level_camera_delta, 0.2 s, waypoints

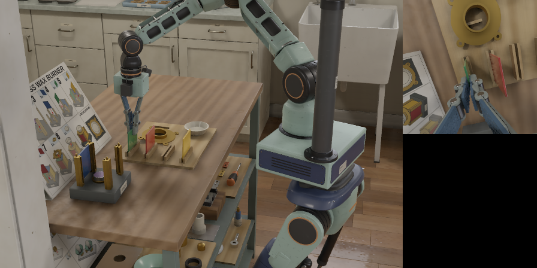R -228 790 1761, -4 100 1, 96 4 -27, 3. Base. Camera 882, -1 42 91, 100 1 0

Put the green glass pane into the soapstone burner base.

R500485500499500500497 B500500500
